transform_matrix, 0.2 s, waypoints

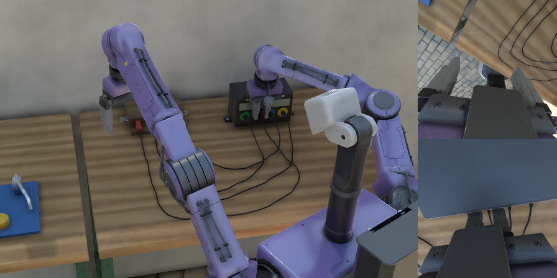R 626 -285 61, 16 -7 -98, -41 -91 0, 22. L 543 224 284, 0 0 -100, 0 -100 0, 94. Base. Camera -641 915 1227, 63 -50 -59, -61 -79 3
right matrix: 0.899 -0.407 0.161 0.626 -0.401 -0.913 -0.074 -0.285 0.177 0.003 -0.984 0.061; gripper: 0.022
left matrix: 1.000 -0.001 0.001 0.543 -0.001 -1.000 0.000 0.224 0.001 0.000 -1.000 0.284; gripper: 0.094
base: 0.000 0.000 0.000

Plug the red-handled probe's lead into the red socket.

right matrix: 0.900 -0.407 0.159 0.595 -0.400 -0.914 -0.074 -0.271 0.176 0.002 -0.984 0.105; gripper: 0.062
left matrix: 1.000 -0.001 0.001 0.542 -0.001 -1.000 0.000 0.224 0.001 0.000 -1.000 0.284
